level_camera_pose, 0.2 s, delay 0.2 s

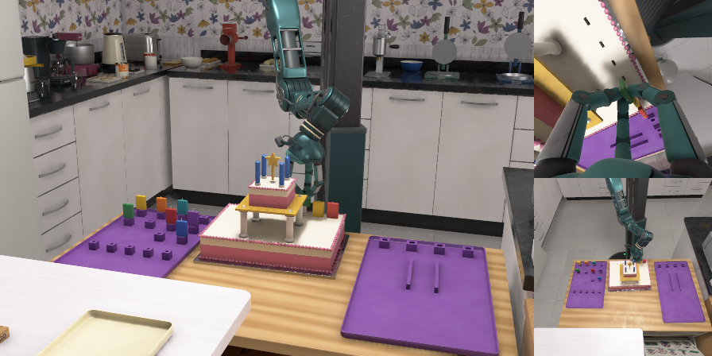R 102 522 1579, 2 100 7, 97 -3 25, 7, tips 0 -9 149, 15 8 153, -7 4 149. Base. Camera 653, 0 29 96, 100 -1 0
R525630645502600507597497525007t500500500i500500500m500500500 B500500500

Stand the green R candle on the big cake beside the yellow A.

R525631645502600508597496523000t500504498i485491492m505497497
